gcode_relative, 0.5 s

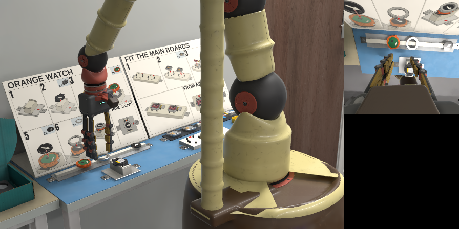R 518 156 73, 0 0 -100, 17 -99 0, 53. Camera -753 829 721, 75 -56 -36, -60 -80 -2

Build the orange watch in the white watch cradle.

G91 G1 X37.1 Y30.4 Z-21.0 A0.2 B-0.1 C3.8 S52.6
